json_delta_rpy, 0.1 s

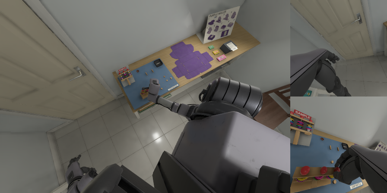R 338 -410 984, 0 1 -100, 44 -90 -1, 10, tips 14 34 124, 22 59 125, 5 59 125, -12 43 56, -28 39 51. L 390 290 1165, 0 0 -100, -100 0 0, 96, tips 15 12 123, 26 -105 124, 5 -106 125, -16 -106 122, -40 -102 103. Base. Camera 187 -45 1861, 16 -27 -95, -86 -51 0

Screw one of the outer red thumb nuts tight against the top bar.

{"right": {"position": {"x": 0.1, "y": -0.1, "z": 0.9}, "rotation": {"roll": -0.1, "pitch": -0.2, "yaw": -12.3}, "grip": 0.00}}
